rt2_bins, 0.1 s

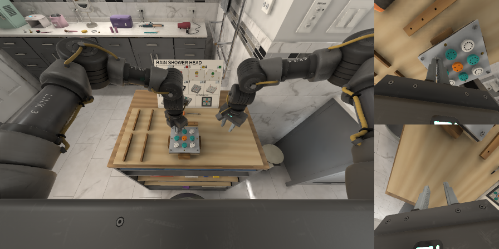R 479 -199 133, 0 0 -100, 71 70 0, 35. L 483 53 98, 0 0 -100, -71 -70 0, 5. Base. Head 0 54. Camera 124 0 648, 58 0 -81, 0 -100 0

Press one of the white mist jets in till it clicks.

0 128 128 128 128 128 128 175 128 120 129 128 128 128 238 128 128 128 128 128
